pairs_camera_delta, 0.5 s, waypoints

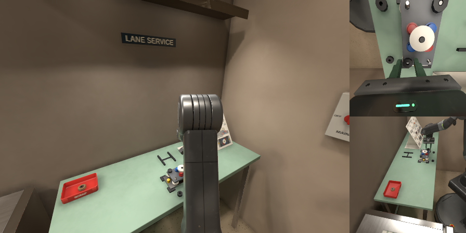R 110 293 772, 0 94 35, -59 -28 76, 33. Base. Camera 606, 0 -94 -35

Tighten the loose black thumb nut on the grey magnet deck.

position x=+0 y=+0 z=+0 rotation rx=-0.1 ry=-38.1 rz=-14.3 grip=-33 | base forward=+0 left=+0 turn_left=+0.0
